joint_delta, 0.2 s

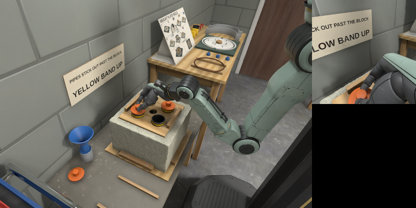R joints -17 2 133 -22 -87 74, 590 96 252, 50 40 -77, 61 -79 -1, 8, tips 20 38 148, 21 75 149, 8 54 76, -14 51 67. Torso joints 527. Base. Camera 242 674 800, 33 -71 -62, -89 -46 6

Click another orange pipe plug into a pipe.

R501487483501526511492t504531488i506470487m500500500r500500500 B500500500
